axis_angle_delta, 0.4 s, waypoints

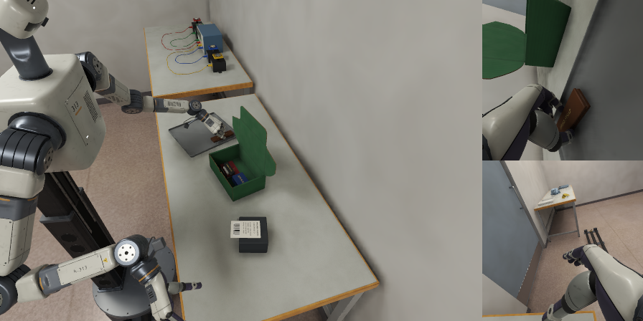R 439 -494 1045, 77 -7 -64, -9 -100 0, 96, tips 15 -12 123, 21 106 124, 4 106 125, -13 107 122, -28 104 102. L 547 498 821, 53 28 -80, -47 88 0, 20, tips 15 -23 124, 15 -72 125, 6 -44 67, -10 -40 59, -21 -39 54. Base. Camera 529 -755 1807, 7 72 -69, 99 -10 0

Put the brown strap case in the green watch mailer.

right rotation: -0.65 0.39 0.66 0.2; thumb: 0.0 0.0 0.0; ring: 0.0 0.0 0.0
left position: -0.2 -0.1 2.0; rotation: 0.23 0.55 0.80 0.3; gripper: 0.6; thumb: 0.1 -1.6 -0.4; index: 0.2 1.6 -0.4; middle: 0.0 -0.1 -0.3; ring: -0.1 -0.1 -0.2; little: 0.0 0.0 -0.2
base: 0.0 -0.1 0.0
